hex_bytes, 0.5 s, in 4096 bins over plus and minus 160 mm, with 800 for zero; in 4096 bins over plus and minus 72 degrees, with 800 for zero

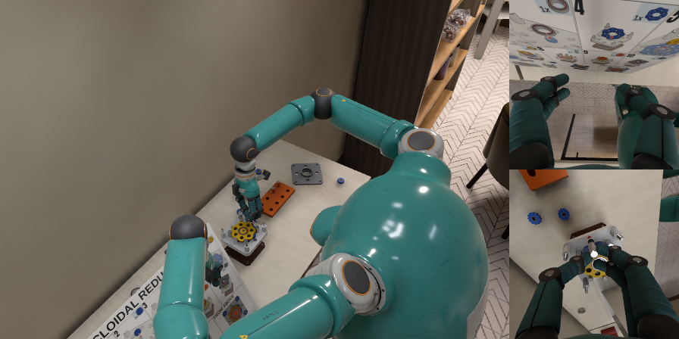R -38 953 810, 4 99 -15, 63 -14 -76, 2, tips 0 -11 146, 12 11 148, -12 6 145. L -139 863 490, 1 100 -1, 58 0 82, 73, tips 0 46 146, 12 -44 147, -12 -45 147. Base. Camera 1082, -2 69 73, 100 2 0

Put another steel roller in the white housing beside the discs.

7F97F5877800800800FFF8008008008008008008008008008008008008008008006BB800800800800800800800800800800800800
